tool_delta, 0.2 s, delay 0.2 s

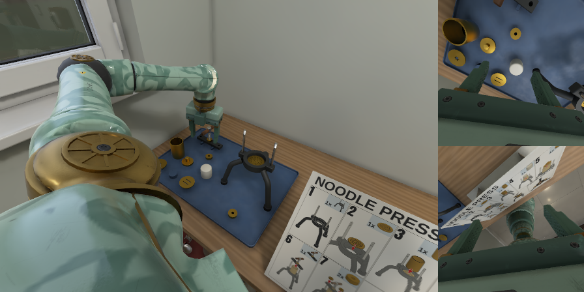R 358 229 122, 0 100 0, 50 0 -87, 110. L -52 438 572, -5 100 3, 94 6 -33, 75. Base. Camera 1456, 0 64 76, 100 0 0

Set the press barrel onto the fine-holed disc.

R500500500 L513417518503502407500 B500500500
